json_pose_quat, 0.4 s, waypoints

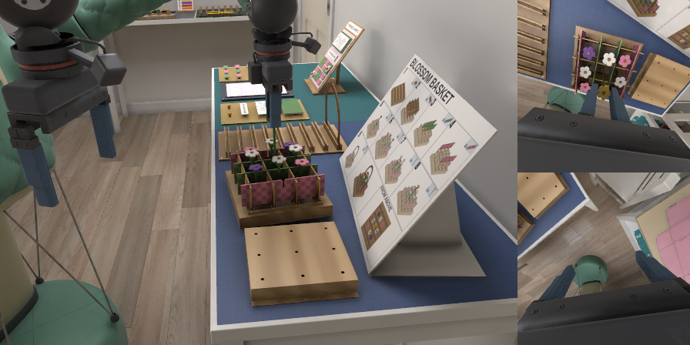R 645 -362 266, 0 0 -100, 0 -100 0, 110. L 790 35 186, 0 0 -100, 45 -89 0, 22. Camera 985 -756 516, -24 84 -48, 96 26 -3
{"right": {"position": [0.645, -0.362, 0.266], "rotation": [0.001, -1.000, 0.000, 0.001], "gripper": 0.110}, "left": {"position": [0.790, 0.035, 0.186], "rotation": [0.001, 0.973, 0.232, -0.001], "gripper": 0.022}}

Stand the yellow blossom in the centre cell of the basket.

{"left": {"position": [0.791, 0.036, 0.157], "gripper": 0.021}}
